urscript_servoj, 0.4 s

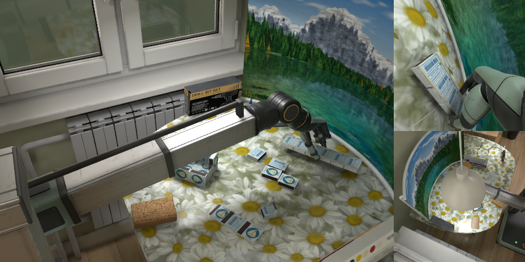R joints 90 97 213 213 -6 -49 -40, 22 -964 790, -47 -27 -84, 50 -86 0, 30, tips 15 15 124, 15 76 125, 6 44 66, -10 41 58. Torso joints 359. Camera -581 -272 1492, 73 -34 -60, -43 -90 -1
servoj([1.5689, 1.6925, 0.213, 0.213, -0.1000, -0.8621, -0.6913])
rq_move(176)
set_thumb([0.015, 0.015, 0.124])
set_index([0.015, 0.076, 0.125])
set_middle([0.006, 0.044, 0.066])
set_ring([-0.010, 0.041, 0.058])
set_torso([0.359])

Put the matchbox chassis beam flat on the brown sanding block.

servoj([1.5895, 1.7819, 0.196, 0.196, 0.0320, -0.9491, -0.8651])
rq_move(215)
set_thumb([0.016, 0.028, 0.123])
set_index([0.016, 0.064, 0.123])
set_middle([0.006, 0.045, 0.064])
set_ring([-0.010, 0.042, 0.056])
